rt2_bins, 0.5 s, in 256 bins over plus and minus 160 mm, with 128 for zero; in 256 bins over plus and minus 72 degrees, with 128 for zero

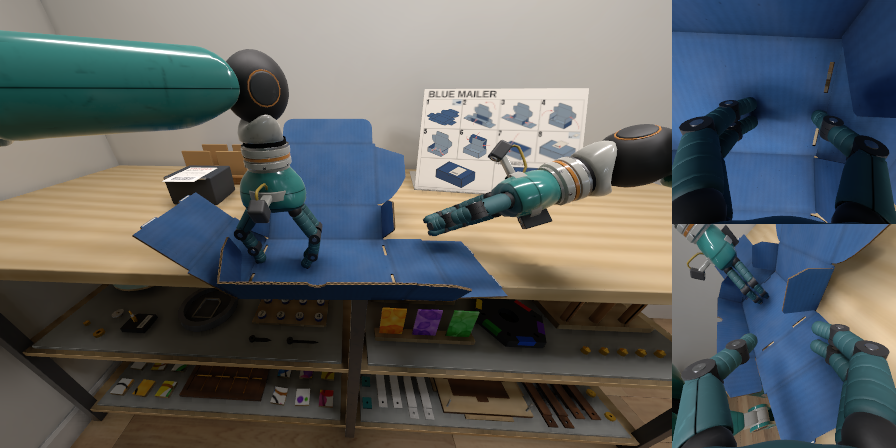R 505 -160 72, 12 88 -47, 80 -36 -47, 60, tips 0 -39 146, 12 38 147, -12 38 147. L 494 85 19, 0 -2 -100, 2 100 -2, 60, tips 0 40 145, 12 -37 146, -12 -38 146. Base. Head 0 30. Camera 198 0 247, 87 0 -50, 0 -100 0

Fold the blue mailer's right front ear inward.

0 85 117 111 107 78 173 134 128 128 128 128 128 128 128 128 128 128 128 128 128 128 128 133 128 128 129 128 128 128 128 128 128 128 128 128 128 128
